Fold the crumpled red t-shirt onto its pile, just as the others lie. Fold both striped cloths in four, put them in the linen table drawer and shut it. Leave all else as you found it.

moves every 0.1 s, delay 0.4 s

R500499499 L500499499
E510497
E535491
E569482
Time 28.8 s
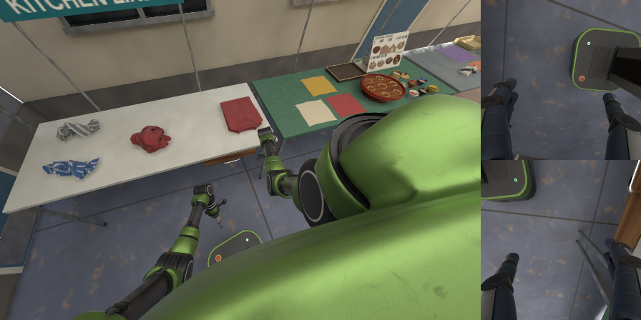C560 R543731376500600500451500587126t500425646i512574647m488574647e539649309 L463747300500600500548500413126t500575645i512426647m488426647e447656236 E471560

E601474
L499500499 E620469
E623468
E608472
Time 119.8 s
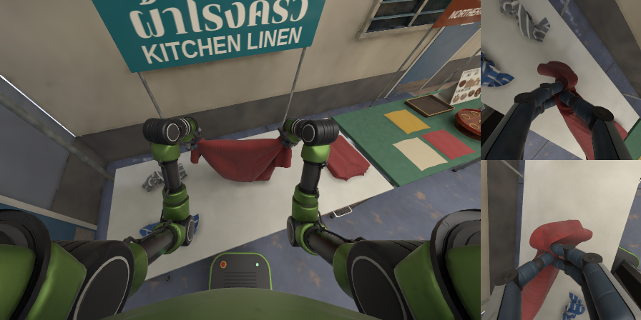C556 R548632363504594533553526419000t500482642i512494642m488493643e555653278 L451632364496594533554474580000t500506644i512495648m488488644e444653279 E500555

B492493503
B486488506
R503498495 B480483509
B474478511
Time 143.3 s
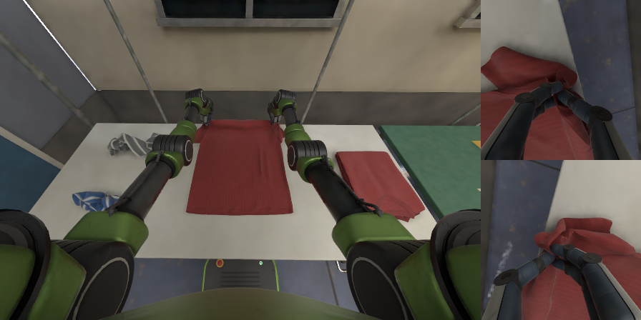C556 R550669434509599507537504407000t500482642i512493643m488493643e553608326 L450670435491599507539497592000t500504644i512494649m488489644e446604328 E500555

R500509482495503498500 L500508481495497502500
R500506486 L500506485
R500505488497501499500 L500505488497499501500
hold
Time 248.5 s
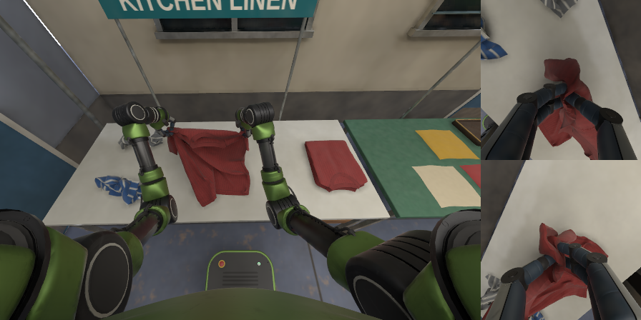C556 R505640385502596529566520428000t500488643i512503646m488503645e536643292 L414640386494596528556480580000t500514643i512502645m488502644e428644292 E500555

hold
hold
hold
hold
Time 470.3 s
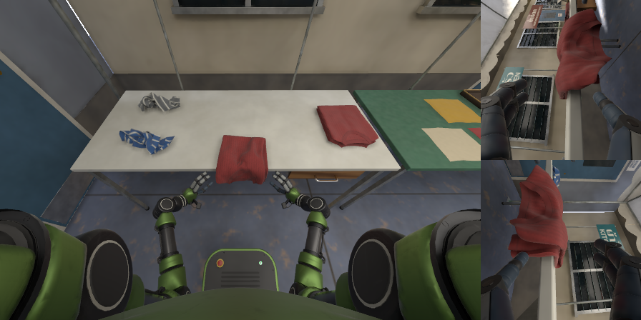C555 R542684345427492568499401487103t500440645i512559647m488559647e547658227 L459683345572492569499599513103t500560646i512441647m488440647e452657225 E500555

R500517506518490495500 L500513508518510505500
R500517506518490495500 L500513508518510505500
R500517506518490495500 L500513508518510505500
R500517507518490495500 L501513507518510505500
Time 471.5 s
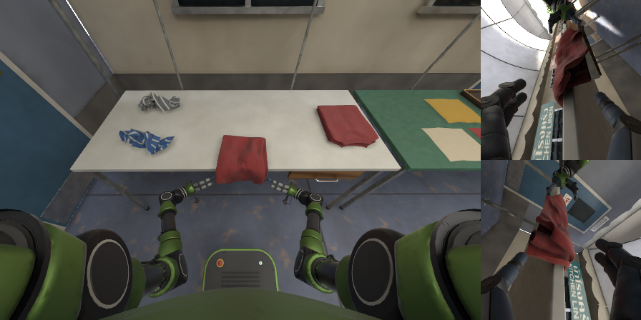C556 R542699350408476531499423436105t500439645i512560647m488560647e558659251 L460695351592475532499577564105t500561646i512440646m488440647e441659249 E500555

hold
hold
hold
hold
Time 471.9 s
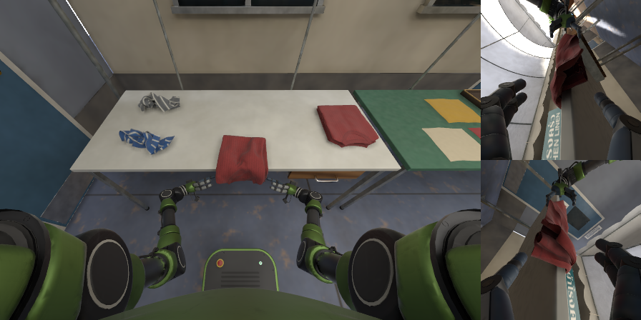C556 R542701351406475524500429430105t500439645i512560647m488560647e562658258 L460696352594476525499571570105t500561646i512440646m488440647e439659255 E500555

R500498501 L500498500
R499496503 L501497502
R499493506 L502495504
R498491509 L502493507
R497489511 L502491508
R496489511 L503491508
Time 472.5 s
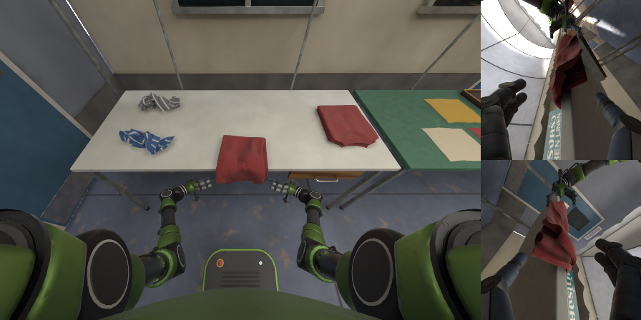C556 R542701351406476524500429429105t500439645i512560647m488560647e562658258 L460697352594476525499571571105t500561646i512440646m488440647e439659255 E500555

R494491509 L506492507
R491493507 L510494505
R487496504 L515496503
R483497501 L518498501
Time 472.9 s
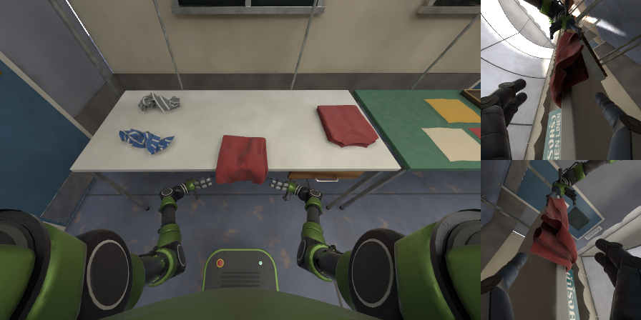C556 R541699354406476524500429429105t500439645i512560647m488560647e562658259 L461695354594476525500571571105t500561646i512440646m488440647e438659256 E500555

R482499499 L519499500
R481499499 L520500499
R481499499 L520500499
R481499499 L521499499
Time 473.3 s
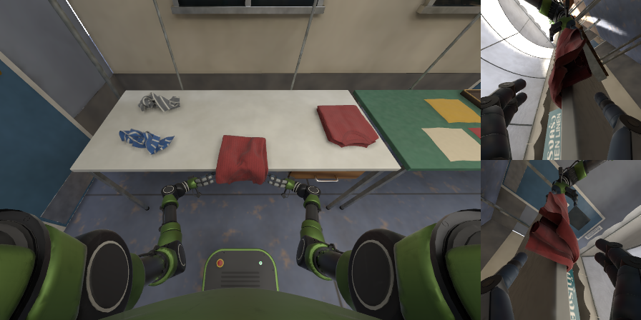C556 R539697356406476524500429429105t500439645i512560647m488560647e561658260 L463693356594476525499571571105t500561646i512440646m488440647e439659256 E500555

R481500499 L520499499
R482500499 L520499499
R484500499 L517500499
R488499499 L513500500
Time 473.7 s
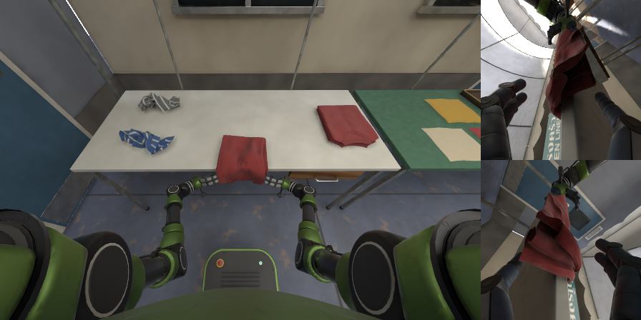C556 R533697357406476524500429429105t500439645i512560647m488560647e560658258 L470693356594476525500571571105t500561646i512440646m488440647e440659255 E500555

hold
L504499499
L501499499
hold
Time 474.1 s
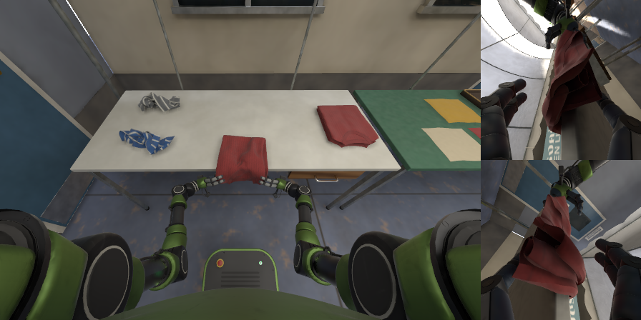C556 R527697357406476524500429429105t500439645i512560647m488560647e558659256 L476693356594476525500571571105t500561646i512440646m488440647e442659253 E500555

hold
hold
hold
hold
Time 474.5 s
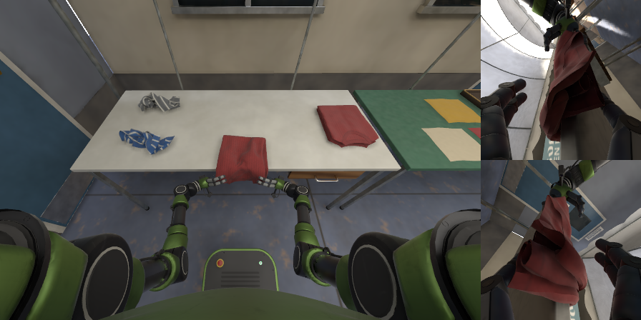C556 R525697357406476524500429429105t500439645i512560647m488560647e558659256 L478693356594476525500571571105t500561646i512440646m488440647e442659253 E500555

hold
Rt500505500i500496500m500496500 Lt500496500i500505500m500504500
hold
Rt500505500i500496500m500496500 Lt500496500i500506500
Rt500505500i500496500m500496500 Lt500496500i500506500m500504500
Rt500505500i500495500m500496500 Lt500496500i500506500m500504500
Rt500505500m500496500 Lt500496500i500506500m500504500
Rt500505500i500495500m500496500 Lt500496500i500506500m500504500
Rt500505500i500495500m500496500 Lt500496500i500506500m500504500
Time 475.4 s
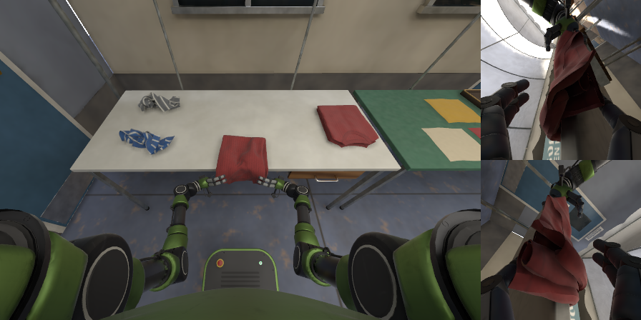C556 R525697356406476524500429429096t500444645i512556647m488556647e558659256 L478693356594476525499571571096t500557646i512445646m488443647e442659253 E500555

Rt500505500i500495500m500496500 Lt500496500i500506500m500504500
Rt500505500i500495500m500496500 Lt500495500i500506500m500504500
Rt500505500i500495500m500496500 Lt500495500i500505500m500504500
Rt500505500i500495500m500496500 Lt500495500i500505500m500504500
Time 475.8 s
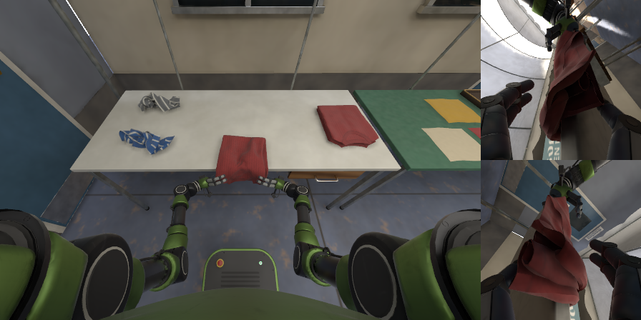C556 R525697357406476524500429429084t500450645i512551647m488552647e558659256 L478693356594476525499571571085t500552646i512453646m488448647e442659253 E500555

Rt500505500i500495500m500496500 Lt500495500i500505500m500504500
Rt500505500i500495500m500495500 Lt500495500i500505500m500505500
Rt500505500i500495500m500495500 Lt500495500i500505500m500505500
Rt500505500i500495500m500495500 Lt500495500i500505500m500505500
Rt500505500i500495500m500495500 Lt500495500i500505500m500505500
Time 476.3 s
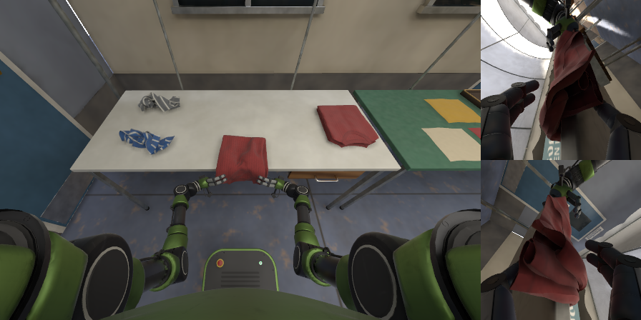C556 R525697357406476524500429429072t500457645i512544647m488546647e558659256 L478693356594476525499571571073t500546646i512460646m488453647e442659253 E500555

Rt500505500i500495500m500495500 Lt500495500i500505500m500505500
Rt500505500i500495500m500495500 Lt500495500i500505500m500505500
Rt500505500i500495500m500495500 Lt500495500i500505500m500505500
Rt500505500i500495500m500495500 Lt500495500i500505500m500505500
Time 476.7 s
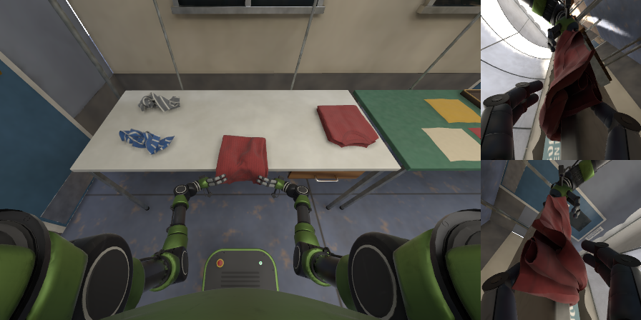C556 R525697357406476524500429429060t500463645i512538647m488541647e558659256 L478693356594476525499571571061t500540646i512465646m488459647e442659253 E500555

Rt500505500i500495500m500495500 Lt500495500i500505500m500505500
Rt500505500i500495500m500495500 Lt500495500i500505500m500505500
Rt500505500i500495500m500495500 Lt500494500i500505500m500505500
Rt500505500i500495500m500494500 Lt500494500i500505500m500506500
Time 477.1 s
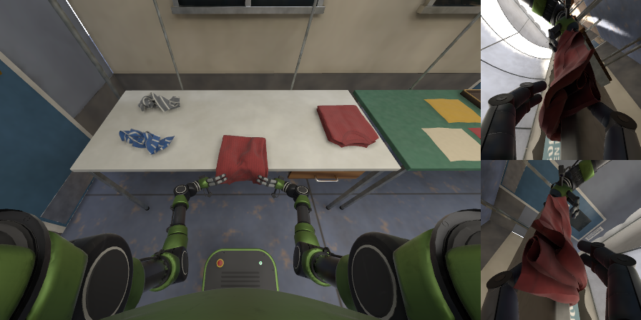C556 R525697357406476524500429429049t500468646i512533647m488535647e558659256 L478693356594476525499571571049t500534646i512471646m488464647e442659253 E500555

Rt500505500i500495500m500494500 Lt500494500i500504500m500506500
Rt500505500i500495500m500494500 Lt500494500i500504500m500506500
Rt500505500i500495500m500494500 Lt500494500i500504500m500506500
Rt500505500i500495500m500494500 Lt500494500i500504500m500506500
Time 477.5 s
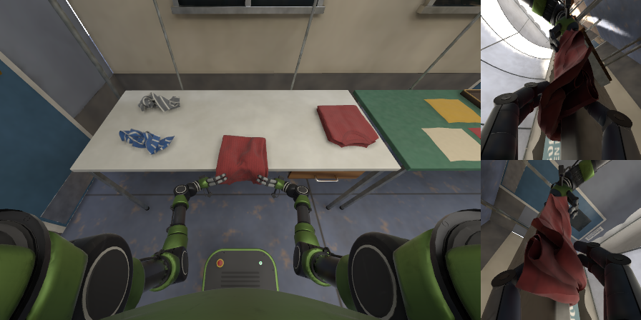C556 R525697357406476524500429429037t500475645i512527647m488530647e558659256 L478693356594476525499571571037t500528646i512477646m488470647e442659253 E500555

Rt500505500i500495500m500494500 Lt500494500i500505500m500506500
Rt500505500i500495500m500494500 Lt500494500i500505500m500506500
Rt500505500i500495500m500494500 Lt500494500i500505500m500506500
Rt500505500i500495500m500493499 Lt500494499i500505500m500506499
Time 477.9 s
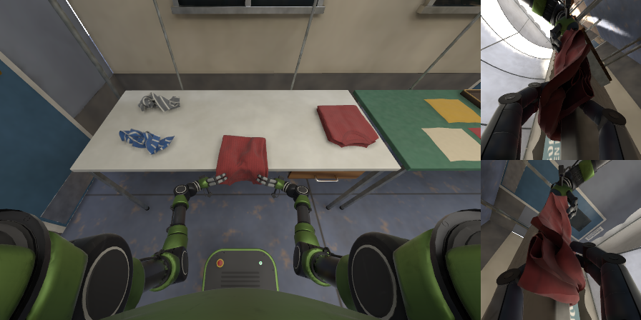C556 R525697357406476524500429429025t500480646i512521647m488523647e558659256 L478693356594476525499571571024t500521646i512482646m488477647e442659253 E500555

Rt500506500i500494500m500493499 Lt500494499i500505500m500506499
Rt500506500i500494500m500493499 Lt500494500i500506500m500506500
Rt500507499i500494499m500493499 Lt500499500i500506500m500506500
Rt500502499i500493499m500497499 Lt500499499i500508499m500507499
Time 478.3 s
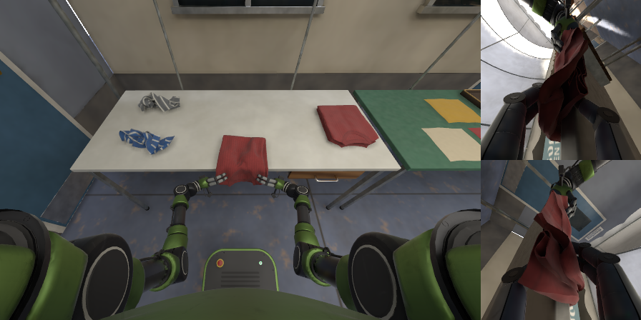C556 R525697357406476524500429429013t500486646i512515647m488518648e558659256 L478693356594476525500571571012t500514646i512487647m488483647e442659253 E500555

Ri500492499 Li500509498m500509498
Li500509498m500509498
Ri500492499 Lm500508499
Rt500505498i500496498m500495498 Lt500490496i500507497m500507497
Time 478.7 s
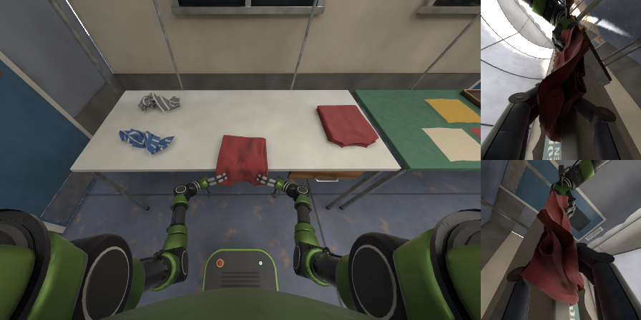C556 R525697357406476524500429429007t500489647i512511648m488516648e558659256 L478693356594476525500571571008t500513647i512490648m488487648e442659253 E500555

Rt500517492i500487493m500486494 Lt500477489i500517491m500516492
Rt500528484i500478488m500477490 Lt500467481i500525485m500525486
Rt500535478i500472484m500471486 Lt500464478i500528483m500528484
Rm500472486
Lm500527485
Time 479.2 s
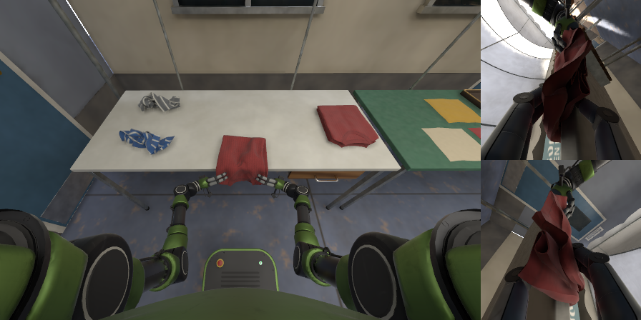C556 R525697357406476524500429429008t500487647i512507648m488516648e558659256 L478693356594476525500571571007t500516647i512494648m488491648e442659253 E500555

hold
hold
hold
hold
Lm500526485
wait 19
L500500500
hold
hold
hold
hold
hold
hold
R500499499499500500500 L500499499499500500500
R500499498497500500500 L500499498497500500500
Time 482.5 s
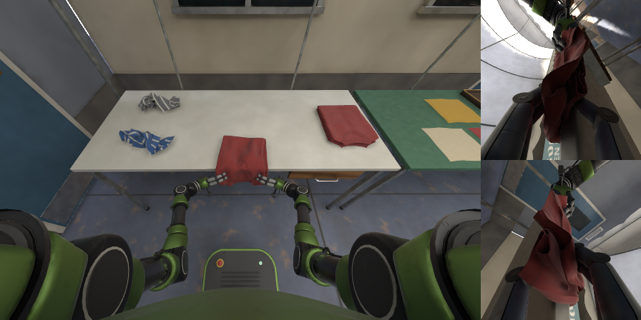C556 R525697357406476524500429429004t500489646i512507647m488513647e558659256 L478693357594476525500571571003t500514646i512494647m488492647e442659253 E500555

R500498495495500500500 L500498497495500500500
R500497493493500500500 L499498495492500500500
R500496491490500500500 L499497493490500500500
R500495489488500500500 L500496492488500500500
R500493489487500500500 L500494491487500500500
R500492489485500500500 L500493491485500500500
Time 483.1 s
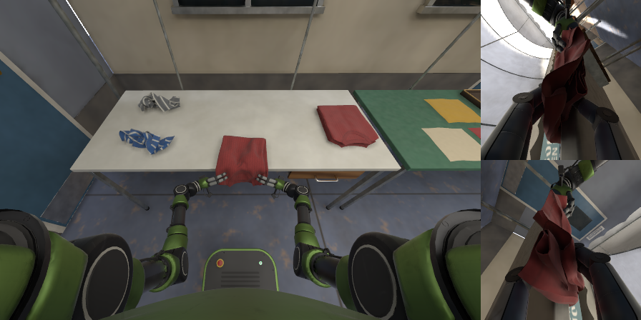C556 R525696356406477525500427432004t500489646i512507647m488513647e558659255 L478693356594477525500573569003t500514646i512494647m488492647e442659252 E500555

R500488491484500500500 L500490492484500500500
R500485492482500500500 L500488494482500500500
R500481494481500500500m500474487 L500485494481500500500
R500478495480500500500 L500482495480500500500
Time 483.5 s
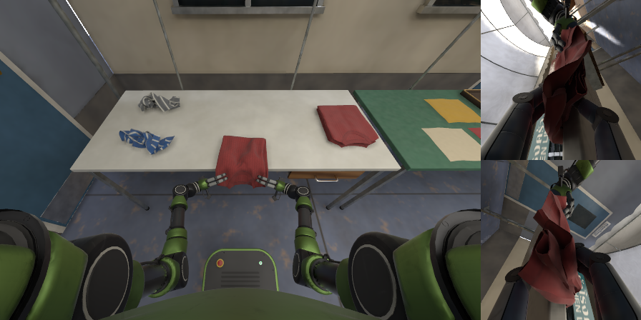C556 R525695353406480528500419441004t500489646i512507647m488513647e556659251 L478691354594480528500581559003t500514646i512494647m488492647e443659249 E500555

R500477496479500500500 L500480496479500500500
R500476498479500500500 L500479498479500500500
R500474502481500500500 L500477501480500500500
R500472506482499500500 L500475505482500500500
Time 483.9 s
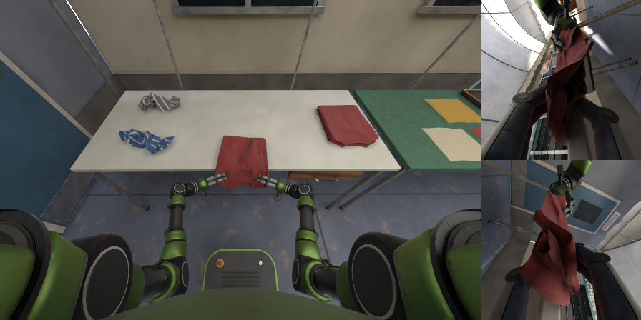C556 R525691351406486531500409458004t500489646i512507647m488512646e555660246 L478688352594486532500591542003t500514646i512494648m488493647e443660245 E500555

R500471511484499500500 L500472509484500500500
R500470515486499500500 L499469513486500500500
R500470517487500500500 L499468516487500500500
R500470519488500500500 L500468518488501499500
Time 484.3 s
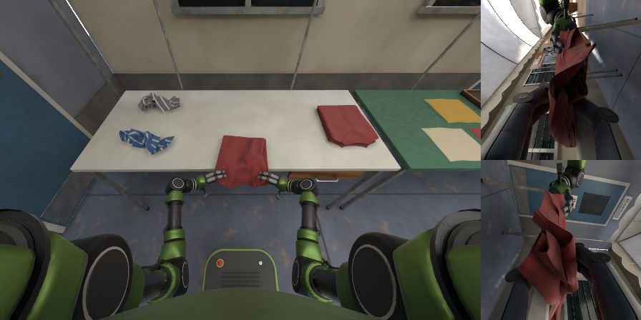C556 R525683351406493534500402479004t500489646i512507647m488512646e555660245 L478681352594493534499598520003t500514646i512494648m488493646e444660245 E500555

R499471522489500500500 L500470520489501499500
R499473524490500500500 L500472523491501499500
R500474528492500500500 L500474526493500500500
R500476529493500500500 L500475529494500500500
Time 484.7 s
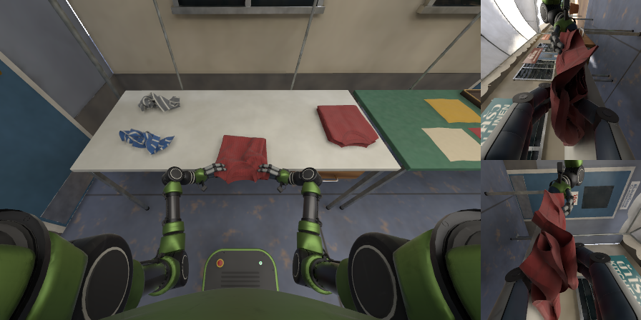C556 R525674355406499534500400495004t500489646i512507647m488512646e556659251 L477672356594499535499600504003t500514646i512494647m488493646e443659250 E500555

R500477531495499500500 L500476530494500500500
R500477532495500500500 L499476531495500500500
R500478532495500500500 L499477531495500500500
R500477532495500500500 L500477532495500500500
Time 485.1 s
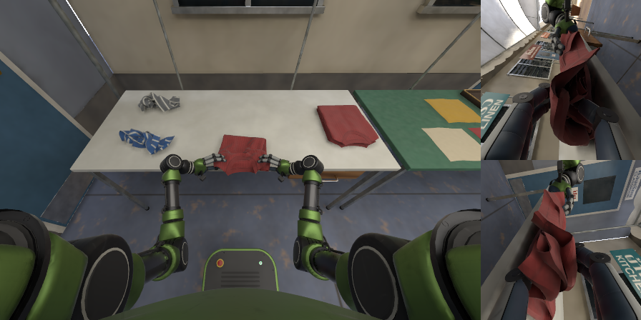C556 R525666363406502534500400506004t500489646i512507647m488512646e558658260 L478664363594502535500600494003t500514646i512494647m488493646e441658260 E500555

R499478532495500500500 L500477532495500500500
R499478532495500500500 L500477532495500500500
R499478532495500500500 L500477531495500500500
R500477532495500500500 L500477531495500500500
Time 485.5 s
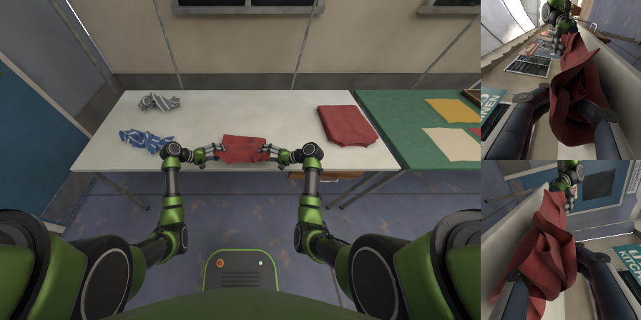C556 R525659373406504534500401511004t500489646i512507647m488512646e560655272 L477657373594504534500599489003t500514646i512494647m488493646e439655271 E500555

R500477532495500500500 L500477531495500500500
R500477531495500500500 L499477532495500500500
R500478531495500500500 L499477532495500500500
R500478531495501500500 L499477531495499500500
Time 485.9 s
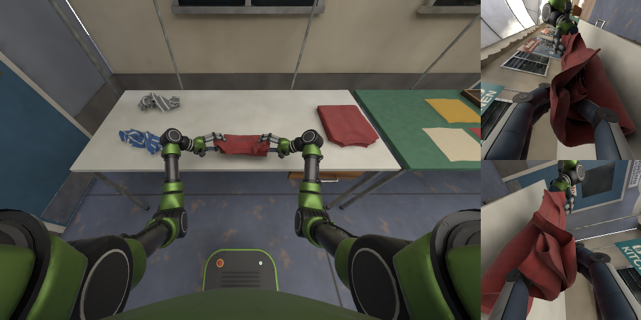C556 R525653384406506533500401517004t500489646i512507647m488512646e562650283 L478650384594506534500599483003t500513646i512494647m488493646e438650283 E500555

R500479529495500500500 L500478528495499501500
R500481526495500500500 L500481525496500501500
R500485519 L500485519497500500500
R500489513 L500489514498500500500
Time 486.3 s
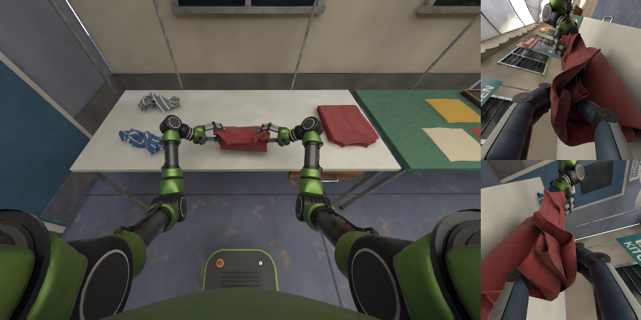C556 R525646394406507533500402522004t500489646i512507647m488512646e563643294 L477643394594507533500597478003t500513646i512494647m488493646e437644294 E500555

R500493507499501499500 L500493507
hold
hold
hold
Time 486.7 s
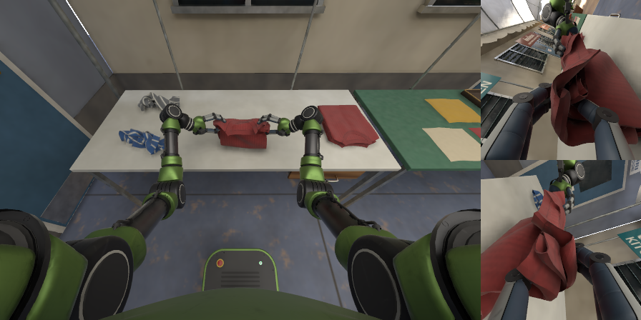C556 R525641402406509532500404527004t500489646i512507647m488512646e564636304 L477638402594509533500596473003t500513646i512494647m488494646e436637304 E500555

hold
hold
hold
hold
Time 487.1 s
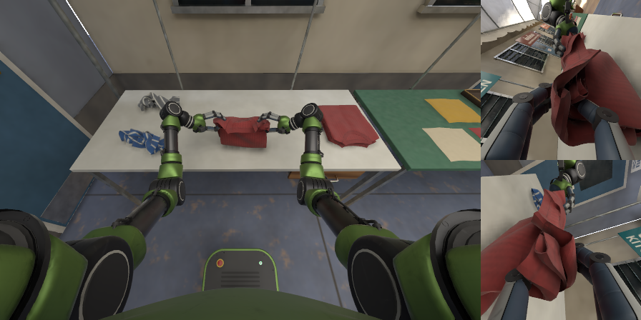C556 R525639403406510533500404527004t500489646i512507647m488512646e564634306 L477637403594510533500596473003t500513646i512494647m488494646e436635306 E500555

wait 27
L500498499
R500495499e500494503 L500495499e500494502
R500489499e500488503 L500489499e500488502
R500481499e500479503 L500481499e500480502
R500474499e500473503 L500474499e500474502
R500467499e500469503 L500467498e500470503
R500464498e500468504 L500464498e500468503
R500465498e500468503 L500465499e500468503
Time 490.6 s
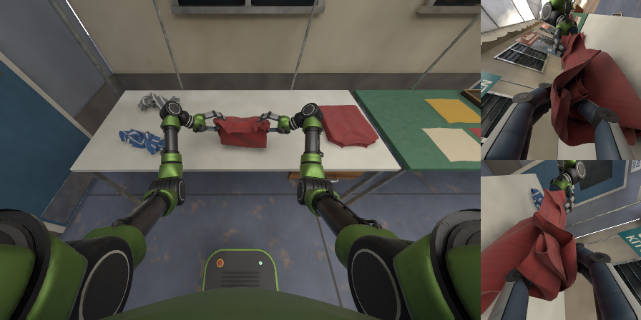C556 R525639403406510533500404527004t500489646i512507647m488512646e564634306 L477636403594510533500596473003t500513646i512494647m488494646e436635306 E500555

R500468499e500468503 L500468499e500468503
R500470499e500468503 L500470499e500469502
R499470499e500468503 L500470498e500469502
R499470498e500469502 L500470498e500469502
